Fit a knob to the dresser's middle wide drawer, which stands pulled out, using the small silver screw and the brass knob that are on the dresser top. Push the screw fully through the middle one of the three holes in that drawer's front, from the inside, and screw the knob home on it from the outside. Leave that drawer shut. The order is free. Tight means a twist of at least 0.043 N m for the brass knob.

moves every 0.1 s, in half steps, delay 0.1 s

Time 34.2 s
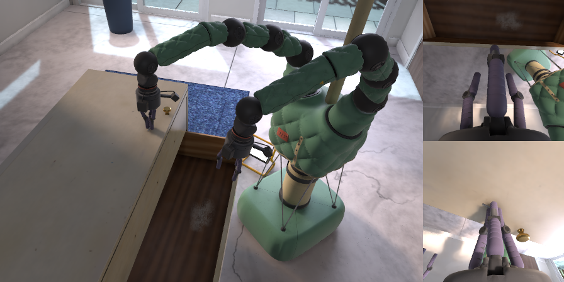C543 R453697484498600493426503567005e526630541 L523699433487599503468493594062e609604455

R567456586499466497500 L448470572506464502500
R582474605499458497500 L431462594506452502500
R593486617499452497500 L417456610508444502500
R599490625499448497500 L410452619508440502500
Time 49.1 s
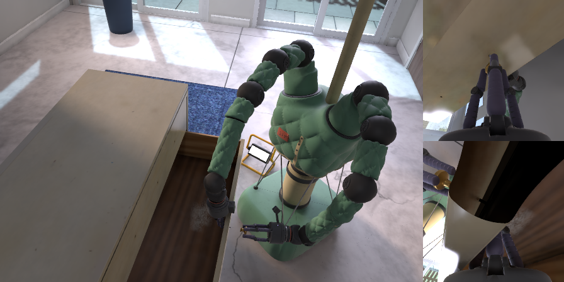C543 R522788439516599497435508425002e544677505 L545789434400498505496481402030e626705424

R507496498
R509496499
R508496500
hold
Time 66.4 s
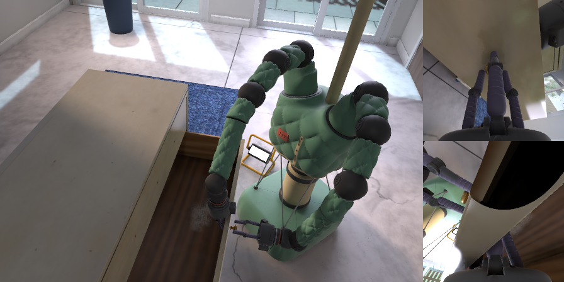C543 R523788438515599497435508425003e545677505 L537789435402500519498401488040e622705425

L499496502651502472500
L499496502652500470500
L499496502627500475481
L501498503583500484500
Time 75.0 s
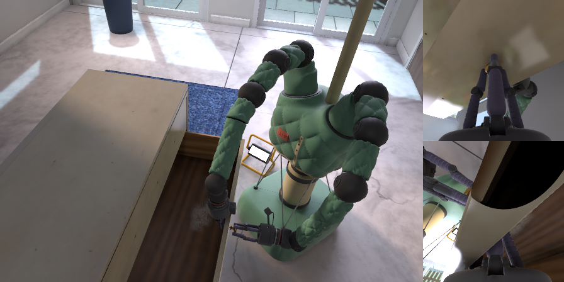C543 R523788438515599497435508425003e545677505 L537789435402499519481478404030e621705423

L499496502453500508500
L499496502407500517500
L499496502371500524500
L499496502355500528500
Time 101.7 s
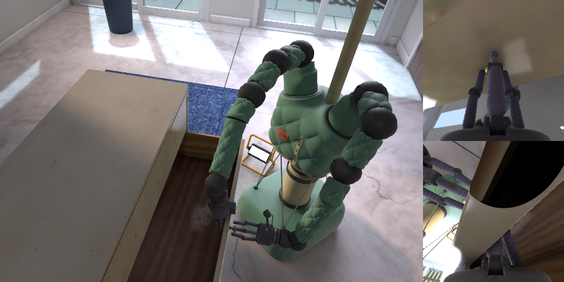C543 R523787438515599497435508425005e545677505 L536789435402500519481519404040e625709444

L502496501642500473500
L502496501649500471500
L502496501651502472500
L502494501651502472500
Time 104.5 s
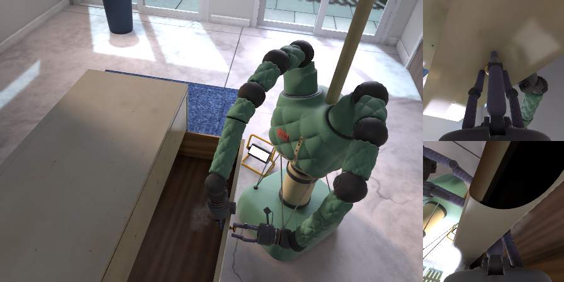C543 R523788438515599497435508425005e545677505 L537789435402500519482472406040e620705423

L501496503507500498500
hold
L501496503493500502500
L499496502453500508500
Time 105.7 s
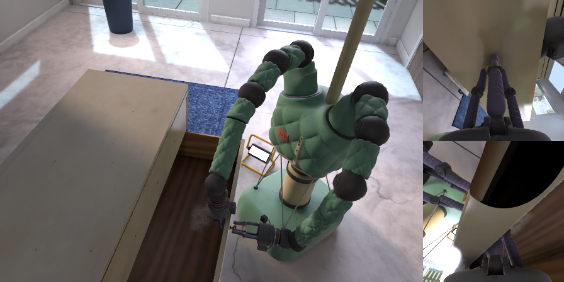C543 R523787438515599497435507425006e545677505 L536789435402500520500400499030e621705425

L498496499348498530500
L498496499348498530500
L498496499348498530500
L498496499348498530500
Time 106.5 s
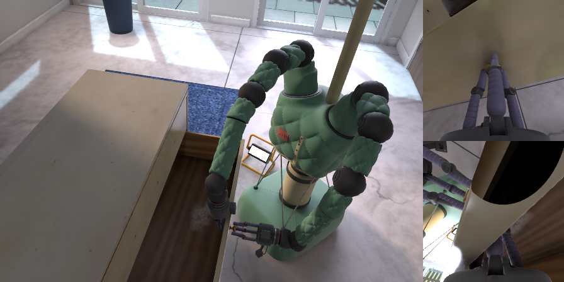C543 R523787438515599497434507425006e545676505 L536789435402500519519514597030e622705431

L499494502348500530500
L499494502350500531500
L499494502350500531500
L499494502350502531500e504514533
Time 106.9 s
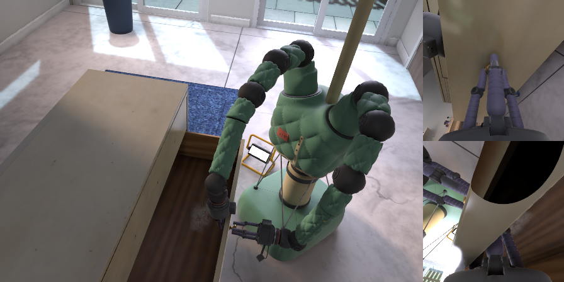C543 R523787438515599497434507425006e545676505 L536789435402500519512577562030e623705433

L499494502348500530500
L499494502348500530500
L499494502348500530500
L499496502348502530500
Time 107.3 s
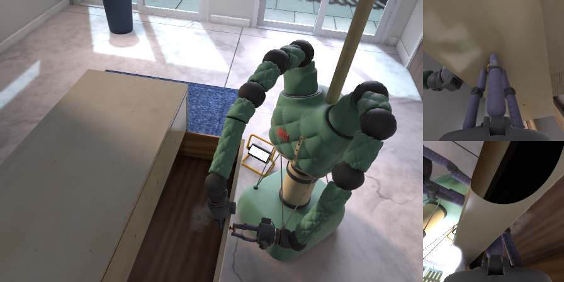C543 R523787438515599497434508425006e545676505 L536789435402500519495596473030e624707439

L499496502348502530500
L499496504348500530500
L499496504357500529500
L499496504395500520500
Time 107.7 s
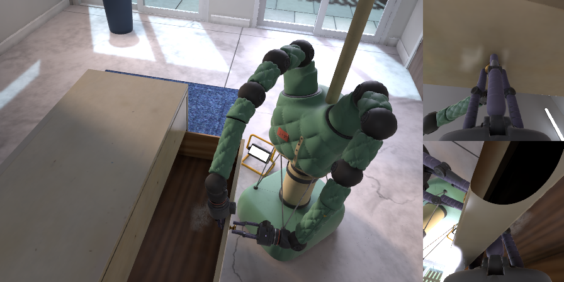C543 R523787438515599497434507425006e545676505 L536789435402499519483552416030e625708443

hold
L499496502
hold
hold
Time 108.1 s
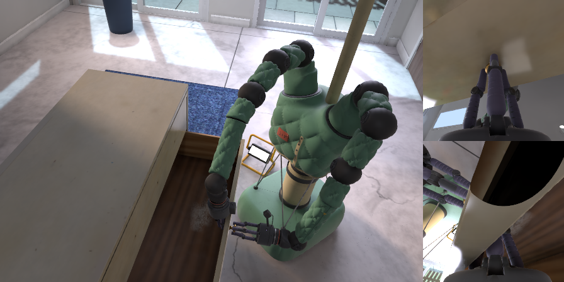C543 R523787438515599497435508425006e545677505 L536789435402499519481508402030e625709446

L499496502498500499500
hold
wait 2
L499496502500500500510
hold
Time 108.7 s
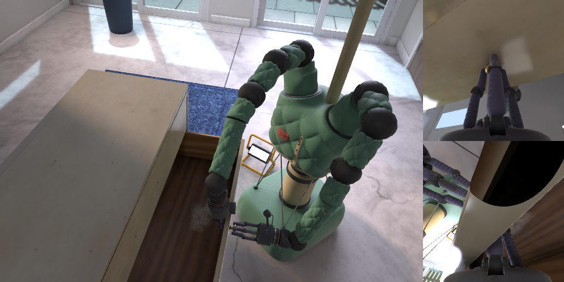C543 R523787438515599497435508425006e545677505 L536789435402499519481507402030e625709446

hold
hold
hold
hold
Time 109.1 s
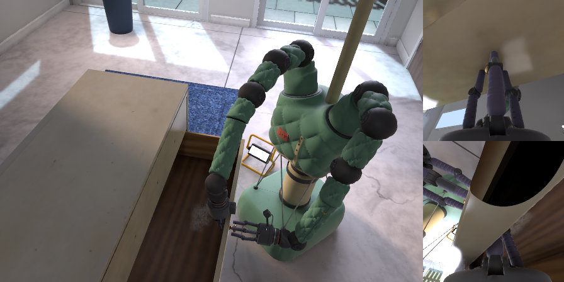C543 R523787438515599497435507425006e545677505 L536789435402499519481507402040e625709446

L501496503525502495500
L501496503569502488500
L501496503609502480500
L502496501634500473500
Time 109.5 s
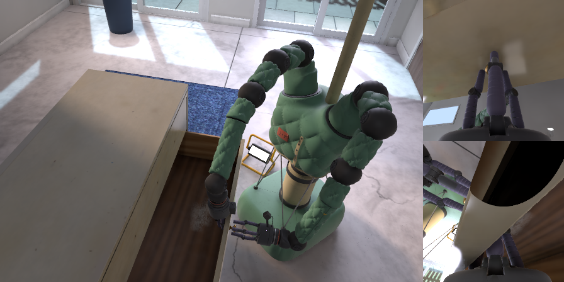C543 R523787438515599497435507425006e545677505 L536789435402499520481527406040e625709445

L502496501645500472500
L500496500647500471500
L499496502649500471500
L501496503649500471500
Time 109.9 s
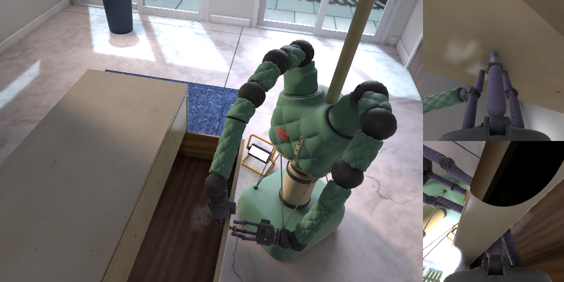C543 R523787438515599497435507425006e545677505 L536789435402500519493593464040e624707438

L501496503649500471500
L501496503647500473500
L502496501647502473500
L502496501649502473500
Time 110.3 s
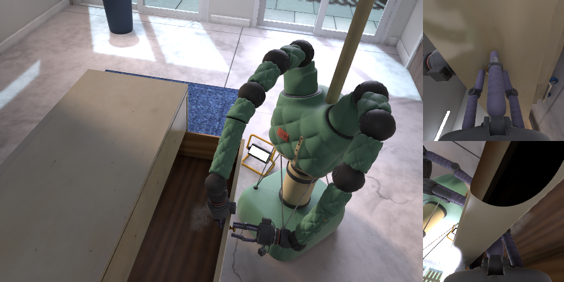C543 R523787438515599497435507425006e545677505 L536789435402500519508590544040e623706434

L501496503649502471500
L499496502649500471500
L499496502647500471500
L499496502647500471500
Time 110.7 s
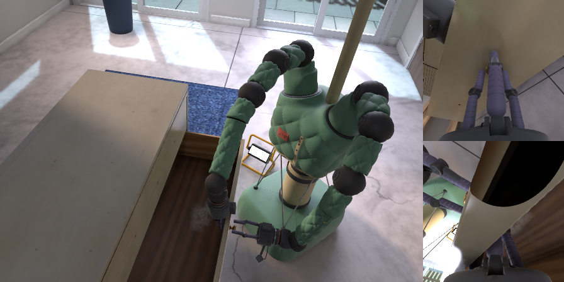C543 R523787438515599497435507425006e545676505 L536789435402499519519526595040e622706430

L502496501649500471500
L501496503649500471500
L501498503649502471500
L499496502649502473500
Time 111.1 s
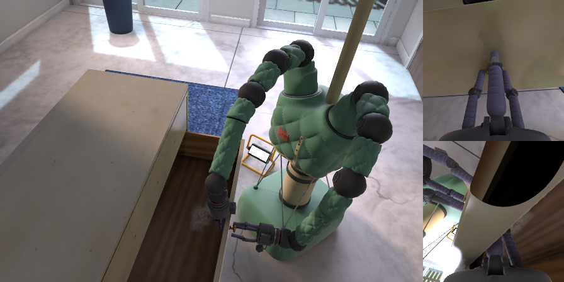C543 R523787438515599497435507425006e545676505 L536789435402500519516445582040e622705427

L500496500649502473500
L501496503647500471500
L502496501647500471500
L501496503647500471500
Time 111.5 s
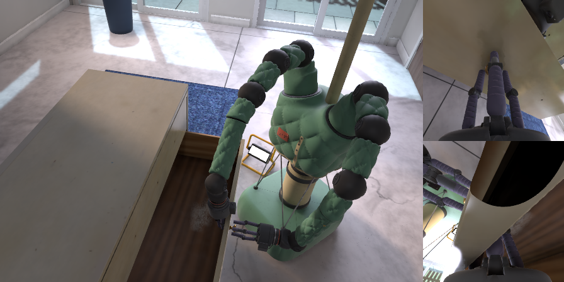C543 R523787438515599497435507425006e545676505 L536789435402500519503401515040e621705425

L499496502649500471500
L499496502649500471500
L499496502649502471500
L501498503649500473500
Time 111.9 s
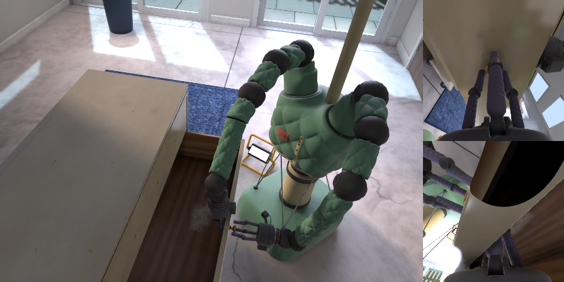C543 R523787438515599497435507425006e545676505 L536789435402500519488423437040e621704424

L502496501624500478460
L500496500580500485500
hold
hold
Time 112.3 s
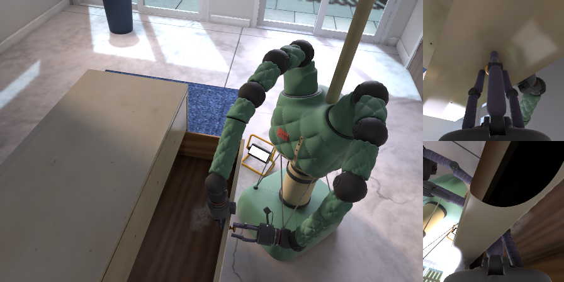C543 R523787438515599497435507425006e545676505 L536789435402499519482469407034e620705423

hold
hold
L499496502475500505500
R510498501 L497496501431500514500
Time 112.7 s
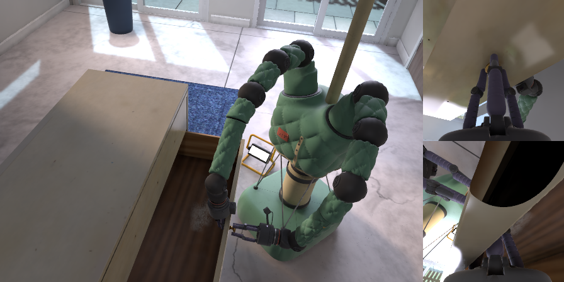C543 R523787438515599497435508425006e545677505 L536789435402500519482468407030e620705423

L495496503388500522500
L493496502364500526500
L492496504353498527500
L492496504351498529500
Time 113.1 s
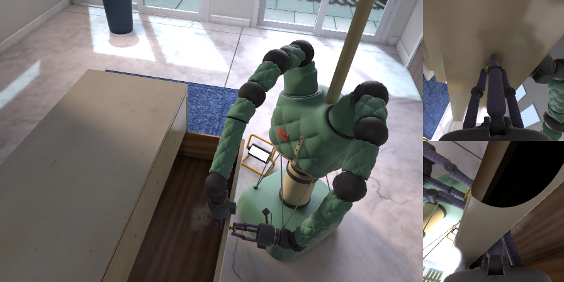C543 R523787438515599497435507425006e545676505 L536789435402499520490416446030e621705424

L492496504349498528500
L493496502349500528500
L493496502349500528500
L492496504349500528500
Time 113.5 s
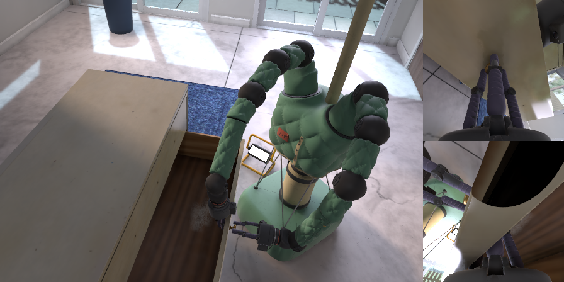C543 R523787438514599497434507425006e545676505 L536789435402499519504401516030e621705425

L492496504349498528500
L492496504351498529500e499504525
L492494504351498529500
L492494504349500528500
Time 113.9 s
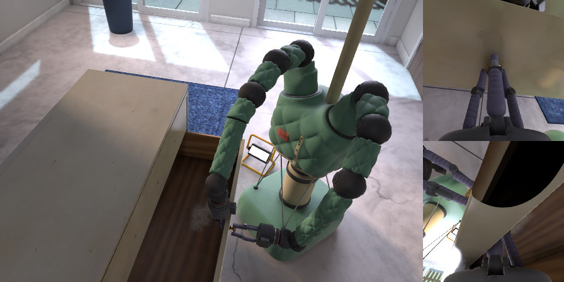C543 R523787438515599497434507425006e545676505 L536789435402499519518455588030e622705428

L492496504349500528500
L492496504348500530500
L492496504348500530500
L492496504348500530500
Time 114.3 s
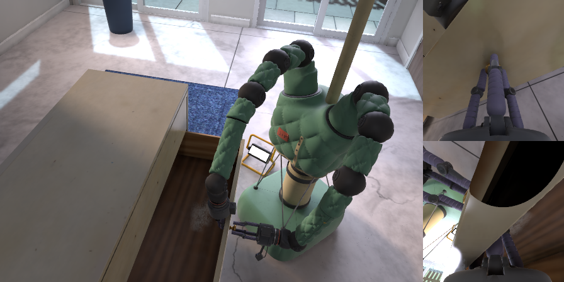C543 R523787438514599497434507425002e545676505 L536789435402500520519527594030e622705430

L492496504351498529500
L492496504351498529500
L492496504351498529500
L492496504349500528500
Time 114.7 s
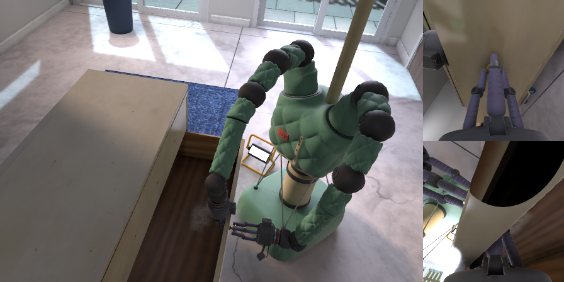C543 R523787438514599496434507425002e545676505 L536789435402499519508590543030e623706434

L492496504349500528500
L492496504349500528500
L492496504348500530500
L492496504348500530500
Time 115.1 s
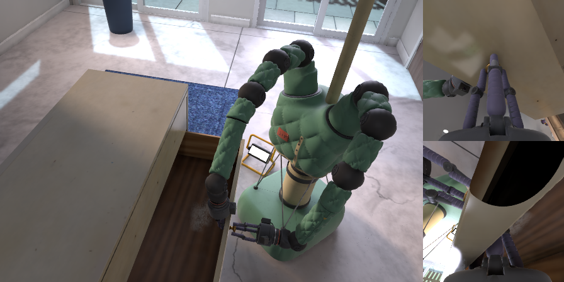C543 R523787438514599496434507425002e545676505 L536789435402500519492592463030e624707437

L492496504350500531500e501518542
L492494504351500529500
L492494506375498524500
L492494506417498516500
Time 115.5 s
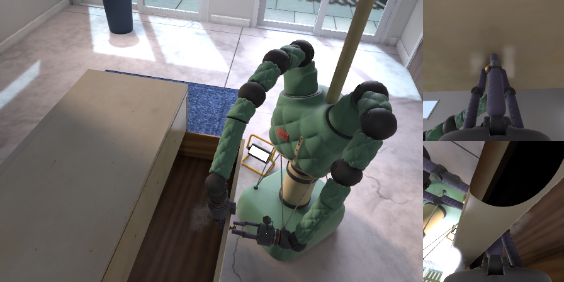C543 R523787438515599497434507425002e545676505 L536789435402500519481525405030e625709444

hold
hold
hold
hold
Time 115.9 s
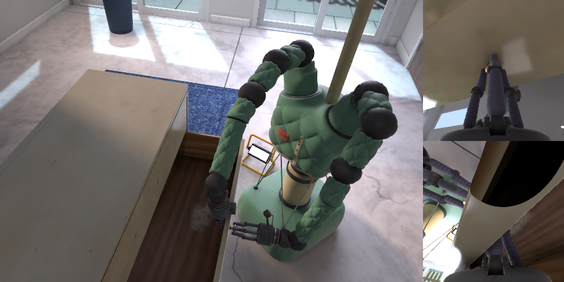C543 R523787438514599497434507425002e545676505 L536789435402500519481508402030e625709446

R496494507 L495496503500502500518
R481488509 L499496502
R478462510
R479430506 L504496501502500501500
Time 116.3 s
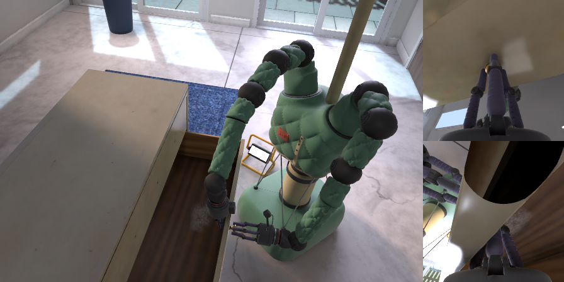C543 R521786438516599497435508425002e544676505 L536789435402500519481508402030e625709446

R491396503 L525494500520500498500
R499372502 L546492500542500492500
R503358503 L552482514571500487500
R506352502500500500510 L543470537594500481500
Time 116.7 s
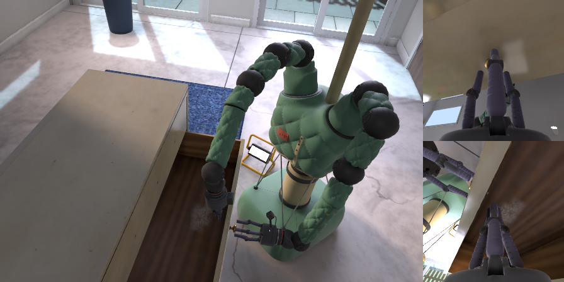C543 R520768438515599496435507425002e543660508 L542788435402499519481526405048e628707443

R508350502501500498508 L528460557607500479500
R512350502501500498524 L514454567612500478500
R517352499 L496456568600502481500
R521354498501500498540 L477462560584502485500
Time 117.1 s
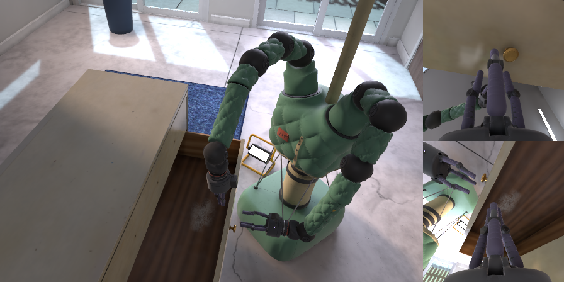C543 R521748438515599496434507425002e544647510 L545783443402500519487572432048e630700441

R523356499 L459474544555502490500
R523362499502500501540 L446484531
R521378498500500500540 L443492520511500499500
R517400499500500500534 L441496515
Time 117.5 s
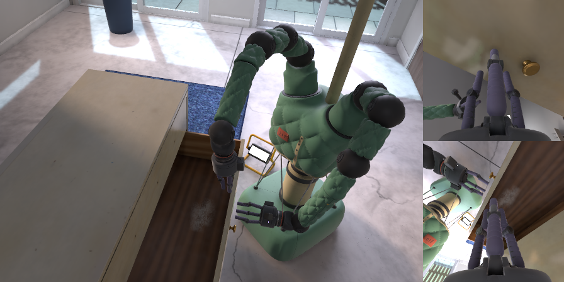C543 R525723438515599496434507425038e548629515 L537779450402500520491590458048e624696442

R512434502 L426496515
L404496520
L382496524
R499496502 L368496526
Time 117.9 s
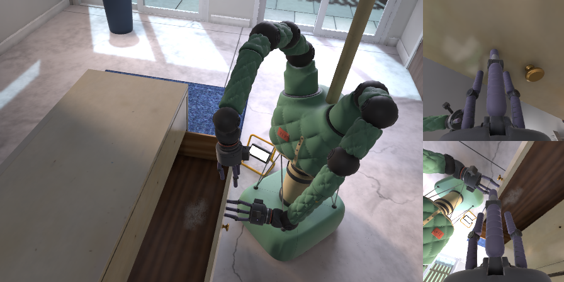C543 R527715438515599496434507425053e550626516 L527779452402500519491590458048e618697444

L364496526
L362494526
L362494526
L362494526
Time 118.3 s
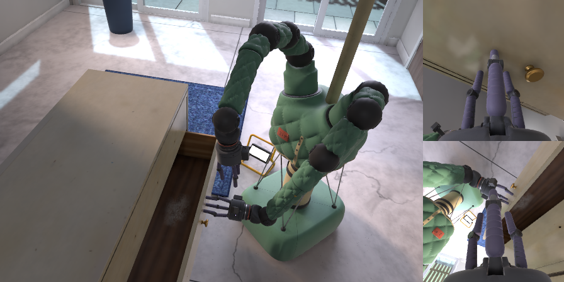C543 R526715437516599496434508425053e550626516 L506779457402500520491590458048e605700451

L364494526
L366494527
L373494525
L383494524
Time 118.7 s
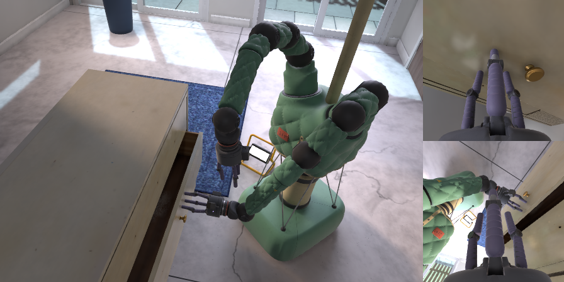C543 R526715437516599496434508425053e550626516 L481779461402499520491590458048e591708462

L408494519e453540538
L433494514e461530523
L451494510e473526519
L462494509
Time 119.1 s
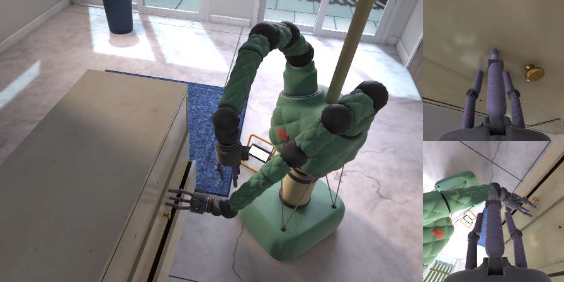C543 R526715437516599496434508425053e550626516 L468779464402500520491590458048e584713466

L473494506
hold
hold
L489494503
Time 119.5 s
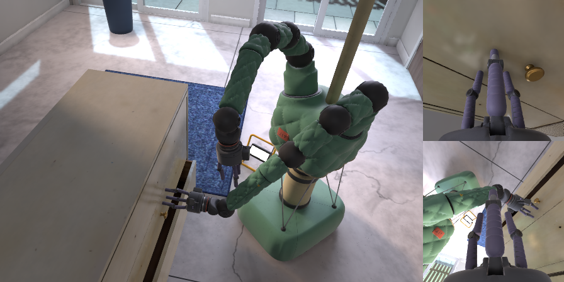C543 R527715437516599497434508425053e550626516 L467779464402500520491590458048e584714468

hold
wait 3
R499498502
hold
hold
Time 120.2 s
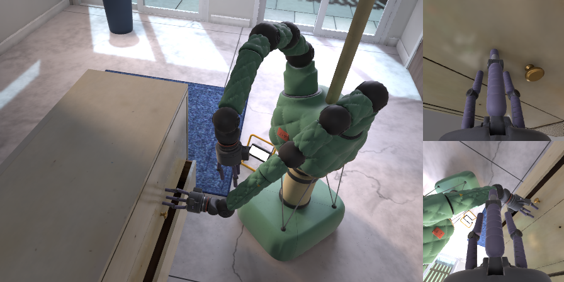C543 R526715437516599497434508425053e550626516 L467779464402500520491590458048e583714467

L518494497499500502519
L549494492499500502528
L584496486
L607498485500500500533
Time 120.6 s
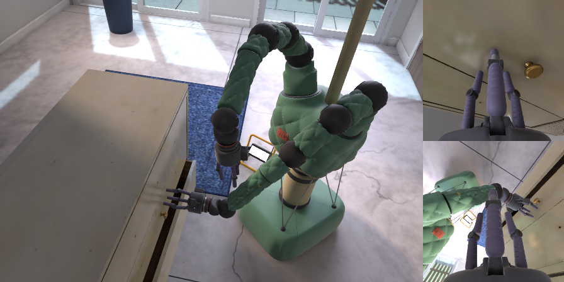C543 R526715438516599496434508425053e550626516 L472779463402499519491590458060e585711464

R503496503 L602496484
R501496503 L588496486
L561498492
L534498498
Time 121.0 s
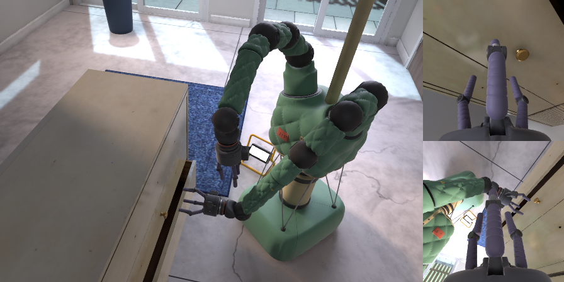C543 R526715438516599497434508425053e550626516 L485779460402500519491590457082e591705459

hold
hold
hold
hold
hold
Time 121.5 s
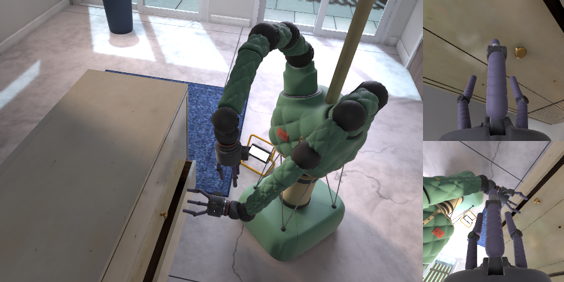C543 R526715437516599496434508425053e550626516 L488779460402499519491590458082e593704457

hold
L497496503
R501498503
hold
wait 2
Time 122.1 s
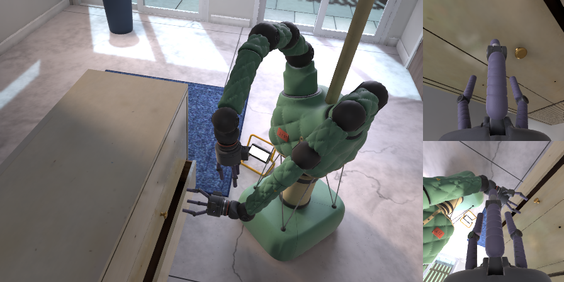C543 R526715438516599496434508425053e550626516 L487779460402499520491590458082e592704457

hold
hold
hold
hold
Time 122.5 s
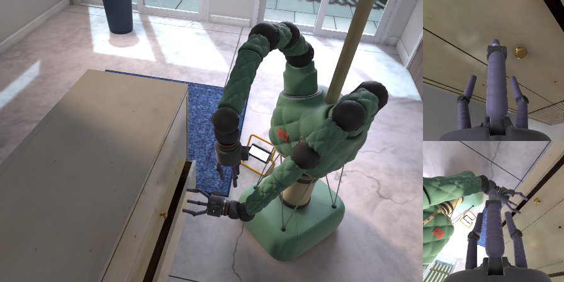C543 R526715438516599496434508425053e550626516 L487779460402499520491590458082e592704457

hold
hold
hold
hold
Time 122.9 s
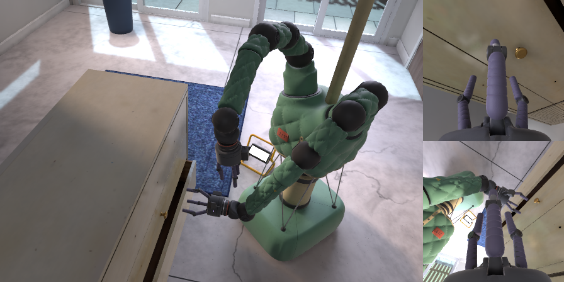C543 R526715438516599496434508425053e550626516 L487779460402499520491590458082e592704457

done
